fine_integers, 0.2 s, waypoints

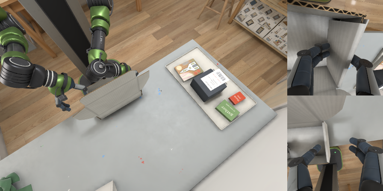R 434 -156 920, 27 -6 -96, -5 -100 5, 72, tips 0 -45 145, 12 44 146, -12 44 147. L 441 108 811, 9 23 -97, 3 97 24, 24, tips 0 21 144, 12 -21 146, -12 -20 146. Base. Camera 799 -14 1497, -34 17 -92, 58 81 -6
43430,-15639,91971,30568,-716,4159,7231,0,-4532,14528,1152,4427,14637,-1151,4390,14676,44142,10817,81056,627,30298,3612,2437,0,2083,14426,1151,-2094,14583,-1152,-2033,14577,0,0,0

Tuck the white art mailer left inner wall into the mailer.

43427,-15656,91941,30569,-716,4152,7258,0,-4494,14544,1152,4466,14638,-1151,4396,14646,44136,10996,81088,585,30311,3717,917,0,783,13926,1152,-994,14283,-1151,-734,14177,1,-7,0
